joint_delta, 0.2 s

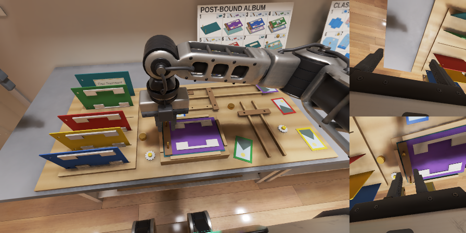R joints 76 19 -81 107 -100 98 87, 359 -15 108, -4 0 -100, -1 -100 0, 27. L joints 105 66 -97 81 -85 98 14, 464 435 215, 0 0 -100, -1 -100 0, 110. Torso joints 398. Base. Head -7 52. Camera 115 -9 464, 61 -8 -79, -12 -99 0

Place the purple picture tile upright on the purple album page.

R499500500502500500503500 L500503500504500500501500 B500500500
